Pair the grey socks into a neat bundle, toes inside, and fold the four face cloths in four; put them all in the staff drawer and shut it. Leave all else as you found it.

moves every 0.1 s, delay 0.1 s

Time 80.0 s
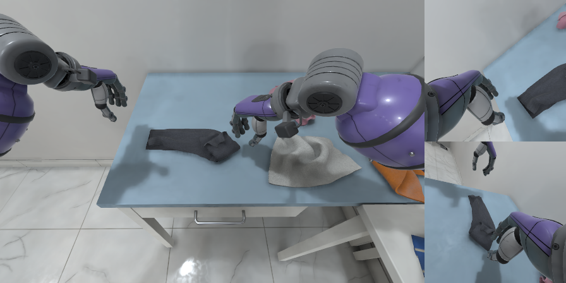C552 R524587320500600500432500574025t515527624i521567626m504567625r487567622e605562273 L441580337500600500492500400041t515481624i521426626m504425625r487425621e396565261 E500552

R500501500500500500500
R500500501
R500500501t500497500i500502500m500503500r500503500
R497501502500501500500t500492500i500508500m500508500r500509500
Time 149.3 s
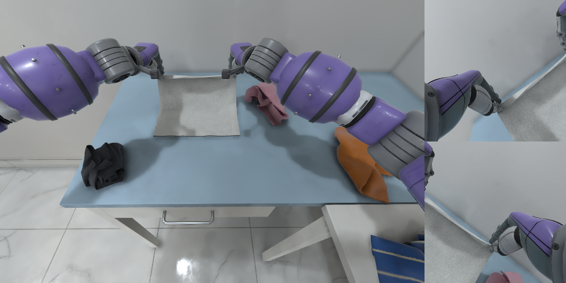C552 R519583385493590544485456589000t515542624i522555626m503551624r487547622e582559291 L459583384505590544489544411000t515463625i521448626m504449626r487453622e406547282 E500552

R501500485499500499500 L500500485499500500500
R501499477 L500500477e487498489
R500500474499500500500 L499500474e486497488
R500500475499500500500 L500500475499500500500
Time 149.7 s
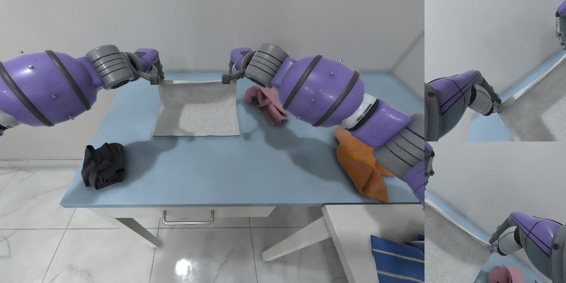C552 R520584378493590543485457589000t515542624i522555626m503551624r487547622e587559289 L459584377505590543489543411000t515463625i521448626m504449626r487453622e402547278 E500552

R500503477 L500503476
R500505479 L500504478
R500506479 L499507479
R500508479 L499508480
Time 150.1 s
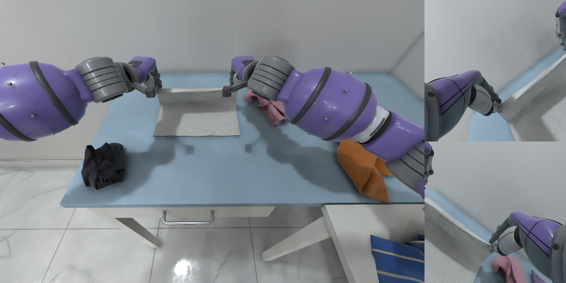C552 R520585368493590542485457589000t515542624i522555626m503551624r487547622e591562285 L459585367505590542489543410000t515463625i521448626m504449626r487453622e397548273 E500552

R501509480 L500509480
R501510482 L500510481
R500512483 L500512483
R500514483e506505492 L500514484
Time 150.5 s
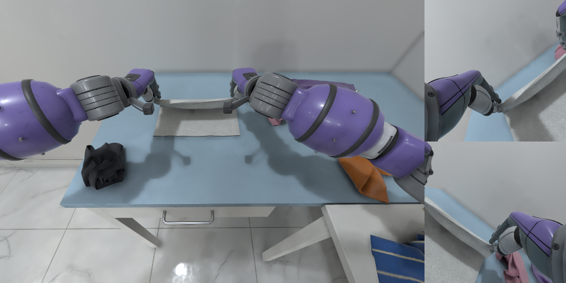C552 R520589360493590542485457589000t515542624i522555626m503551624r487547622e594565281 L459589358505590542489543410000t515463625i521448626m504449626r487453622e394550268 E500552

R500517484 L500516484
R500517485 L500517485e497504493
R500518486 L500517487e497504494
R500518488 L500518487
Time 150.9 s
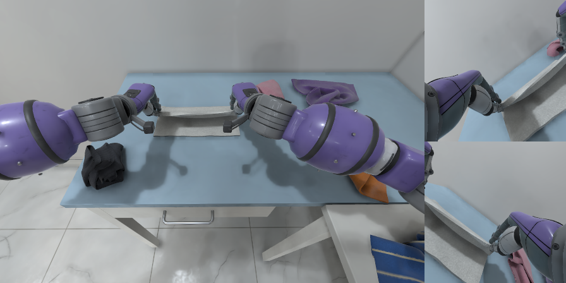C552 R520596353493590542485457589000t515542624i522555626m503551624r487547622e596569277 L459596352505590542489543410000t515463625i521448626m504449626r487453622e393553265 E500552

R500517490 L500517489
R500514492 L500515492
R500512494 L500512495
R500509496 L500508496
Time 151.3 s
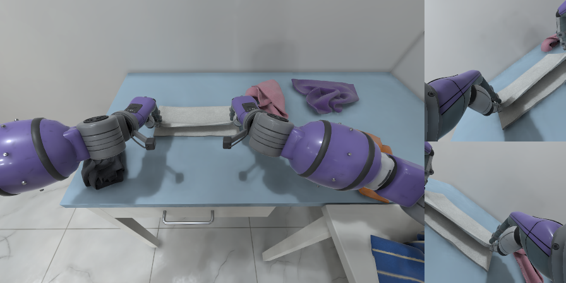C552 R520603349493591542485458589000t515542624i522555626m503551624r487547622e596572274 L459603347505591542489542410000t515463625i521448626m504449626r487453622e392556263 E500552

L500504498
hold
hold
hold
R500501499 L499501500
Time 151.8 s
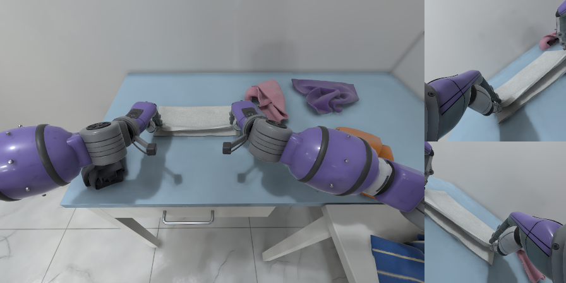C552 R520604348493591542485458589000t515542624i522555626m503551624r487547622e596572273 L459604347505591542489542410000t515463625i521448626m504449626r487453622e392556262 E500552

R500502498 L499501499
R501503497 L500502498
R501503497 L500503497
R500503496 L500504496
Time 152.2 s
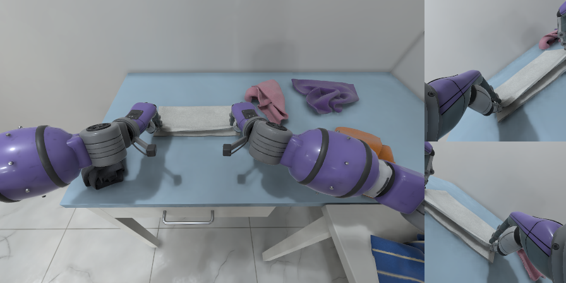C552 R520605347493591542485458589000t515542624i522555626m503551624r487547622e596573273 L459605346505591542489542410000t515463625i521448626m504449626r487453622e392557262 E500552

R500503496 L499504496500499501500
R500504496 L499503496
R501504496 L500503497
R501503497 L500502498
